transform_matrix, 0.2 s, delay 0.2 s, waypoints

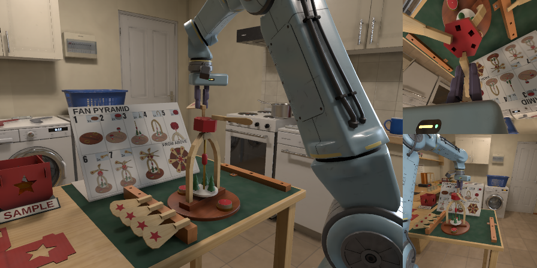R 533 -87 1146, 1 1 -100, 36 93 1, 11. Camera -36 407 1208, 74 -65 -19, -66 -75 1
matrix: -0.933 0.360 0.005 0.533 0.360 0.933 0.007 -0.087 -0.002 0.008 -1.000 1.146; gripper: 0.011

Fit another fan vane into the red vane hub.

matrix: -0.933 0.360 0.005 0.534 0.360 0.933 0.007 -0.088 -0.002 0.008 -1.000 1.140; gripper: 0.007
